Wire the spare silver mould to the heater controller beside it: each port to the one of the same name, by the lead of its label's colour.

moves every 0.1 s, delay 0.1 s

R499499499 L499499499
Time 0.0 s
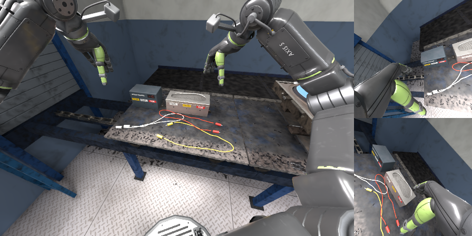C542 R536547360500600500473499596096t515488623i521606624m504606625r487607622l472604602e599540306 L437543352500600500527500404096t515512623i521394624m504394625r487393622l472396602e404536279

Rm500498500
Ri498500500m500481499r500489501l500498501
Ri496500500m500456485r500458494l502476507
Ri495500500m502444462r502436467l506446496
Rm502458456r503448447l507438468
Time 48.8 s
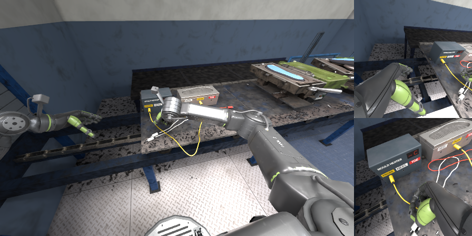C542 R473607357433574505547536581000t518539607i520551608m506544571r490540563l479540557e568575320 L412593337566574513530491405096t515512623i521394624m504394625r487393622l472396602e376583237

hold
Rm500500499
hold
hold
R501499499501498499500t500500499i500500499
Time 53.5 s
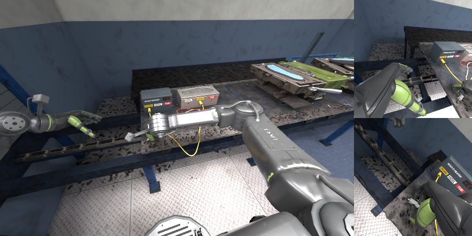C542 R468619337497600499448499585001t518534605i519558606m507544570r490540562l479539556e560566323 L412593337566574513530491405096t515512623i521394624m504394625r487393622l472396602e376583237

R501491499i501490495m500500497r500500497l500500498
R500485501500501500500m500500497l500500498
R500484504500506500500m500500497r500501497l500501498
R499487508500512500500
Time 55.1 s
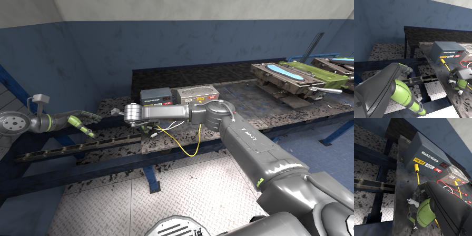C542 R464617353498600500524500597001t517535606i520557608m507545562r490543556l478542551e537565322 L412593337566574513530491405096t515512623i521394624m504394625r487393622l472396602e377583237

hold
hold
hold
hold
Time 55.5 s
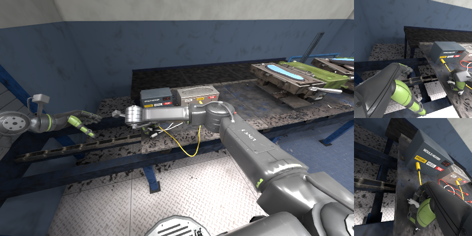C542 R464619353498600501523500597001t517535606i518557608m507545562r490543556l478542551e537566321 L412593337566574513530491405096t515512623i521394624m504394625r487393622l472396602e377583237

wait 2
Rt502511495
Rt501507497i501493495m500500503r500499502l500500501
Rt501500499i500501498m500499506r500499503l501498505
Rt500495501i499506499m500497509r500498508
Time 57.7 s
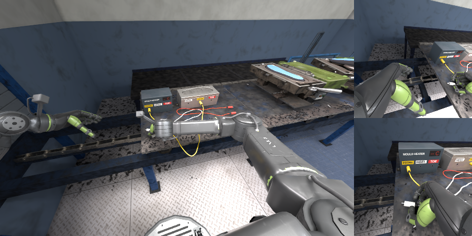C542 R465617352445582513523500597009t517530606i518564608m507543574r490540566l479539560e563577320 L412593337566574514530491405096t515512623i521394624m504394625r487393622l472396602e376583237

hold
hold
R501502502499499496500
R501501505498498492500
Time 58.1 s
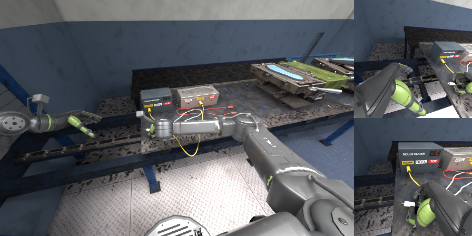C542 R465617352445583513523500597009t517530606i518564608m507543574r490540566l479539560e563577320 L412593337566574514530491405096t515512623i521394624m504394625r487393622l472396602e376583237

R501502506498498491500
R501502505498498492500
R501502503
R501503501
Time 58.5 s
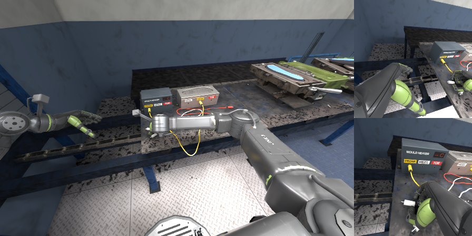C542 R466619354456589509520500598009t518529606i518564608m507543574r490540566l479539560e560574321 L412593337566574513530491405096t515512623i521394624m504394625r487393622l472396602e376583237

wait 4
Rt499500501i499500501
hold
hold
R500502500500495499500
R499501499499491499500t500505500i501495500
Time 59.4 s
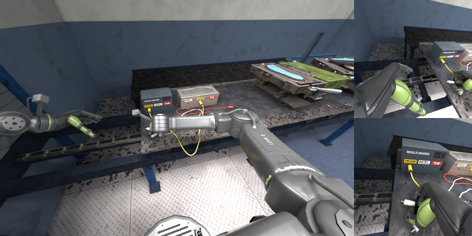C542 R466619354456589509519500598009t518530606i518564608m507543574r490540566l479539560e560574322 L412593337566574514530491405096t515512623i521394624m504394625r487393622l472396602e376583237

R499502499499493500500
R500503500i501495500
R501503500i501495500
Rt500500499i500498499
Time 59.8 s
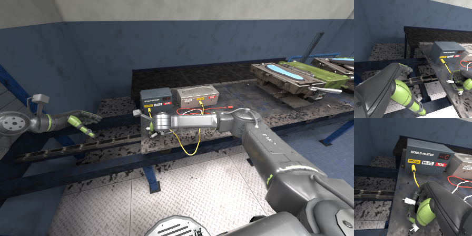C542 R465619354456590505511500599003t518533606i518560608m507543574r490540566l479539560e561573322 L412593337566574513530491405096t515512623i521394624m504394625r487393622l472396602e376583237

R501502500t500504498i501494497m500500498r500500498l500500498
R501499500t500510495i501490494m500500497r500500497l501500497
R501493500499502500500i502489495m500500497
R502487502498505502500t501509496i502492496m500500497r500500497l501501497
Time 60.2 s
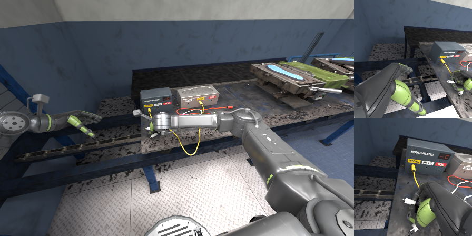C542 R466618354456590505512501599001t518534606i519557607m507543572r490540564l479539558e562573321 L412593337566574513530491405096t515512623i521394624m504394625r487393622l472396602e376583237

R503484505497510504500t501505498i501495498m500500497r500500497
R505484508495515505500t501504498m500500497l500500498
R506486511493519506500i500495498m500500497r500500497l500500498
R507488512491522507500t500505498m500500497l500500498
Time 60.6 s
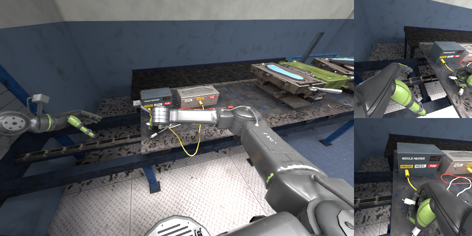C542 R467612357452587507529508595001t518534606i519557607m507543568r490540561l479540555e560572322 L412593337566574513530491405096t515512623i521394624m504394625r487393622l472396602e376583237

R507490511492522507500m500500497r500501497l500501498
R506491510493519506500
R504493507495514505500m500501498l500501498
R503496504497508503500m500501498r499501499
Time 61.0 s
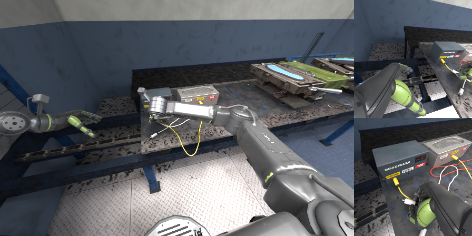C542 R469608361447584512552521582002t517534606i519557608m507543565r491541558l479540553e557571322 L412593337566574513530491405096t515512623i521394624m504394625r487393622l472396602e376583237

R502498502499504501500
hold
R501499500500500500500m500501499r500501499l500501499
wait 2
R501500502499503501500
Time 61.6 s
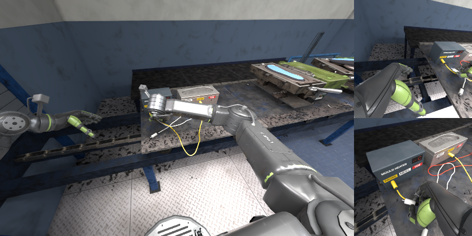C542 R469607362446583514558525577002t517534606i519557608m507545563r490542556l478542551e556571322 L412593337566574513530491405096t515512623i521394624m504394625r487393622l472396602e376583237

R503501505497507502500
R504501508494512503500
R505501511493517504500
R506502513492520505500
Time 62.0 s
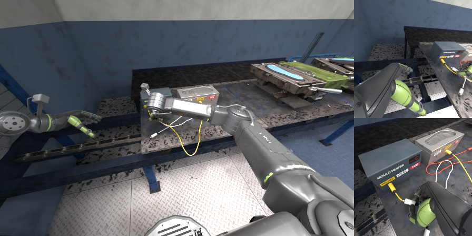C542 R470608365445582515565530570003t517534606i519557608m507545562r490542556l478542551e554571322 L412593337566574513530491405096t515512623i521394624m504394625r487393622l472396602e376583237

R507503514491521505500
R507502514491521505500
R506502514491521505500
R506502514492520505500
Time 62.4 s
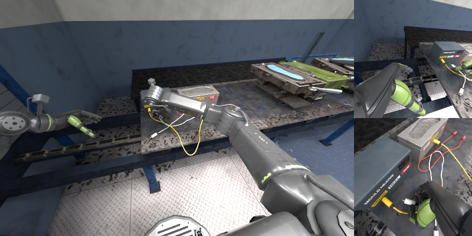C542 R472609371445581522580543542003t517534606i519557608m507545562r490542556l478542551e549571322 L412593337566574513530491405096t515512623i521394624m504394625r487393622l472396602e376583237

R505501513493518505500
R504501512495513504500
R502500510497508502500
R501500507
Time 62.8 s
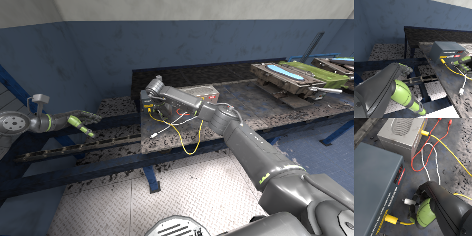C542 R474610377446580527584552515003t517534606i519557608m507545562r490542556l478542551e543571322 L412593337566574513530491405096t515512623i521394624m504394625r487393622l472396602e377583237

R500500503
R501500501500500500500
hold
hold
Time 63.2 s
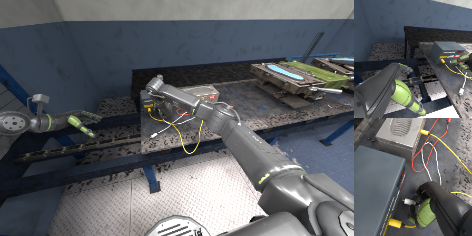C542 R474610379446580528584553512002t517534606i519557608m507545562r490542556l478542551e541570322 L412593337566574513530491405096t515512623i521394624m504394625r487393622l472396602e377583237

hold
hold
R499499503500502500500
R498498505501503500500
R498498505
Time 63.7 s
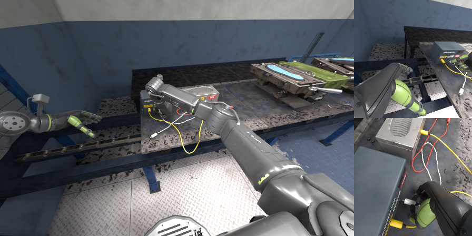C542 R474610380447580529584553510002t517534606i519557608m507545562r490542556l478542551e540569321 L412593337566574513530491405096t515512623i521394624m504394625r487393622l472396602e376583237

R499498505
R500499505
R500499504
R500499503
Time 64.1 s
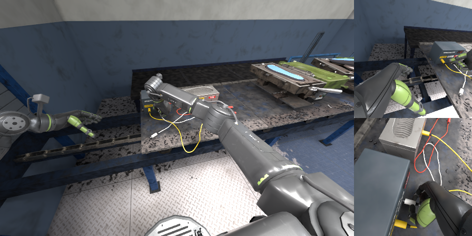C542 R473610382447580529585552510002t517534606i519557608m507545562r490542556l478542551e538568321 L412593337566574513530491405096t515512623i521394624m504394625r487393622l472396602e377583237

R500499503
Ri501494497r500501500
Rt502507497i501493497
Rt502508496i501492496
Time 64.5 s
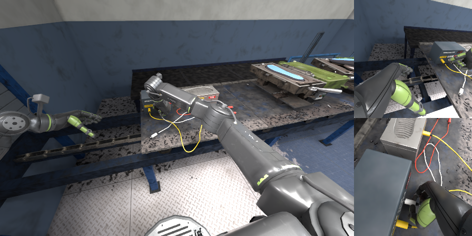C542 R472609383447580530585552510002t517534606i518557608m507545562r490543556l478542551e536568321 L412593337566574513530491405096t515512623i521394624m504394625r487393622l472396602e376583237

Rt502509496i502491496
Rt502510495i502490495
Rt502511494i502489494
Rt503514493i503487492m500500501l500500501
R501499502t504521487i505481487
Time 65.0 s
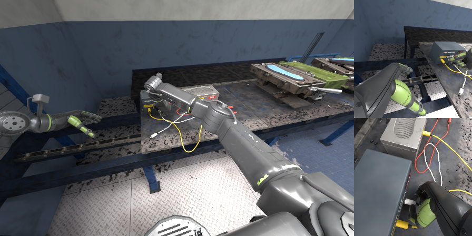C542 R472609383447580530585552510002t517534606i518557608m507545562r490543556l478542551e536568321 L412593337566574513530491405096t515512623i521394624m504394625r487393622l472396602e376583237

R500499503t504524484i505478484
R500499504t505525484
R500499506l501500500
R500499507i505477483m500500499
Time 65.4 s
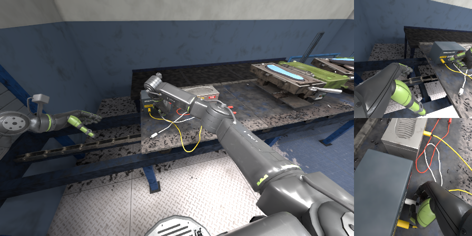C542 R472609384447580529585552510001t516535606i519557608m507545563r490543556l478542551e536567321 L412593337566574513530491405096t515512623i521394624m504394625r487393622l472396602e376583237

R500499507
R500499506
R500498506
hold
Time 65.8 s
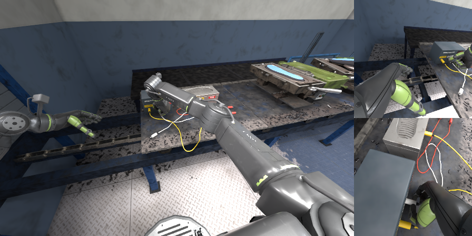C542 R472610385447580529585552510001t516536606i519557608m507545562r490543556l478542551e534567321 L412593337566574514530491405096t515512623i521394624m504394625r487393622l472396602e376583237

hold
hold
R501499502
R501500499t505518489i504481488
R501500498t501507497i501493497
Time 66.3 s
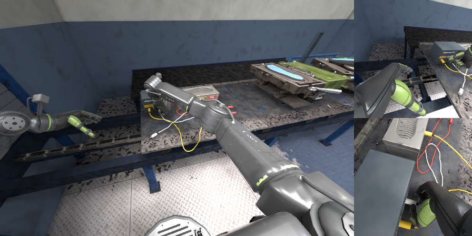C542 R472610385447580530585552510001t516536606i519557608m507545562r490543556l478542551e534567321 L412593337566574514530491405096t515512623i521394624m504394625r487393622l472396602e376583237

Rt499499500i500501500
Rt499497501i500503500
Rt500495501i500505500
Rt501494499i499506499m500499505r500499502l500498502
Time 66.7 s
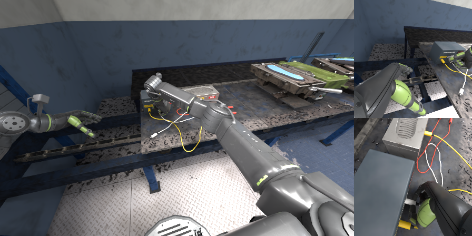C542 R472610384447580530585552510004t515533607i518560608m507545562r490543556l478542551e535567321 L412593337566574513530491405096t515512623i521394624m504394625r487393622l472396602e376583237

Rt502496499i499506499m500498507r500498506l500499503
Rt501499500i499502500m500499508r500499504l501498505
R502499500t501501500m499500506l500499503
R503496499m499500505r500498503
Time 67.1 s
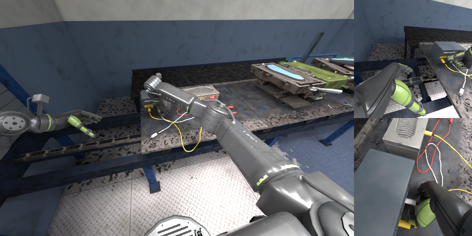C542 R472610384447580530585552510011t517529606i517565608m507543570r490541561l479540555e535567321 L412593337566574513530491405096t515512623i521394624m504394625r487393622l472396602e377583237

R505493497r500498504l500500502
R508490494501498501500m500500502
R509488492502495501500t500499501
R508489489503489500500r500501501l500500502
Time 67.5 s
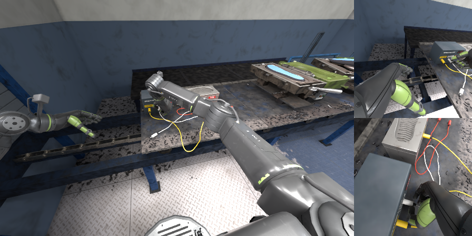C542 R474607383446579529584553512010t517530606i517565608m506543574r490539565l478540557e538567322 L412593337566574513530491405096t515512623i521394624m504394625r487393622l472396602e377583237

R507492487505484500500t500499500r500501501e525508502
R505496486507479500500
R502498485508476500500
R501499484509475501500l501499501
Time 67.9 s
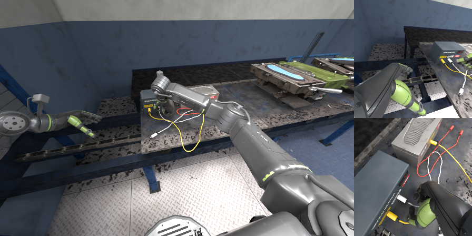C542 R476604377440577521577550538010t517529606i517565608m506543574r490540566l478540559e550570322 L412593337566574513530491405096t515512623i521394624m504394625r487393622l472396602e376583237

R501500485509475501500
R501500485508475500500
R501500485508475500500
R500499485508475501500
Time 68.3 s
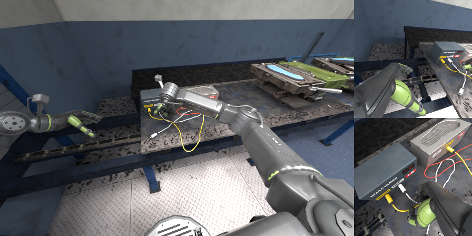C542 R476603370434575507557543570010t517529606i517565608m506543574r490540566l479539560e562572321 L412593337566574513530491405096t515512623i521394624m504394625r487393622l472396602e376583237

R501500485508475501500
R501500485509475501500
R500499485509475501500
R500499485508475500500
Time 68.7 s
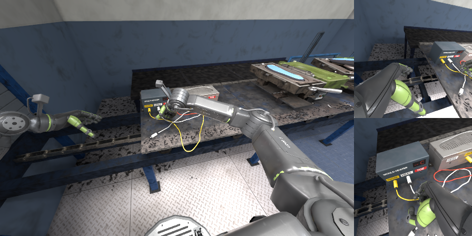C542 R475603362433574492525532591010t517529606i517565608m506543574r490540566l479539560e573574319 L412593337566574513530491405096t515512623i521394624m504394625r487393622l472396602e376583237

R500499485508475500500
R500499485509475501500
R500499485509475501500
R500500485509475500500
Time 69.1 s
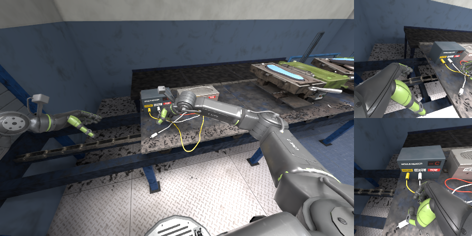C542 R475603355439576478489520597010t517529606i517565608m506543574r490540566l479539560e580574317 L412593337566574513530491405096t515512623i521394624m504394625r487393622l472396602e376583237

R499501485509475500500
R499505485508475501500
R500509485508475501500
R501514485508477500500
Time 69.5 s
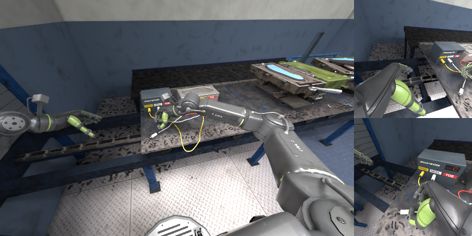C542 R475605348449579467454507588010t517529606i517565608m506543574r490540566l479539560e583575315 L412593337566574513530491405096t515512623i521394624m504394625r487393622l472396602e376583237

R501516487507481500500
R501514490505486500500
R501510494503491500500
hold
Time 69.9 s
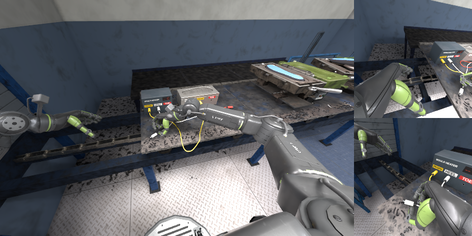C542 R475611343458583462433499574010t517529606i517565608m506543574r490540566l479539560e584577314 L412593337566574513530491405096t515512623i521394624m504394625r487393622l472396602e376583237

R501501499
hold
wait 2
R499503501
R496506502
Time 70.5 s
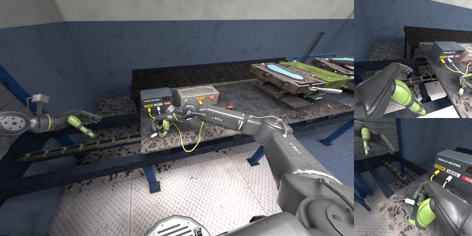C542 R475612342459583462431499573010t517529606i517565608m506543574r490540566l479539560e584578314 L412593337566574513530491405096t515512623i521394624m504394625r487393622l472396602e376583237

R493510503
R493511504
R496511502
R499509501
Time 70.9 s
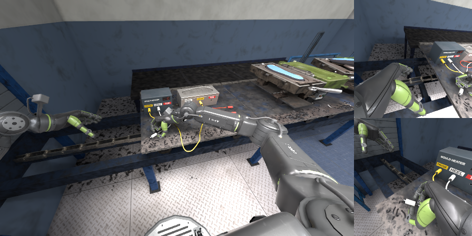C542 R473615343459583462431499573010t517529606i517565608m506543574r490540566l479539560e581580315 L412593337566574513530491405096t515512623i521394624m504394625r487393622l472396602e376583237

R500507500
R501505500t501505500i501495500
R501504500t500505500
Ri501495500
